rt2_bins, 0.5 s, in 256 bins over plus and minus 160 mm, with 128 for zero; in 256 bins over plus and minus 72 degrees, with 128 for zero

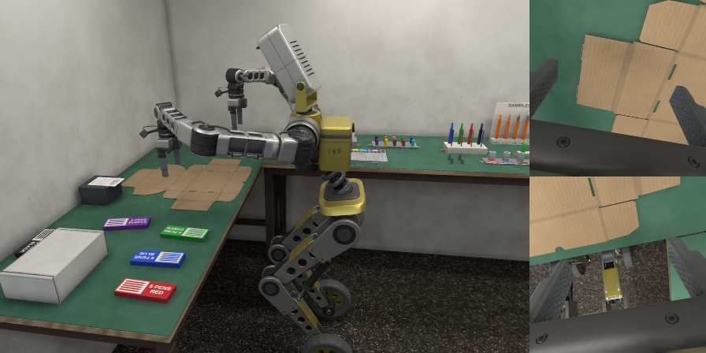R 354 -216 972, 0 0 -100, 0 -100 0, 93. L 520 147 906, 0 0 -100, -1 -100 0, 110. Base. Camera -62 1448 1432, 16 -91 -38, -99 -17 -3

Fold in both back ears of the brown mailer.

0 205 106 79 128 128 127 255 142 125 104 128 128 128 252 128 128 128
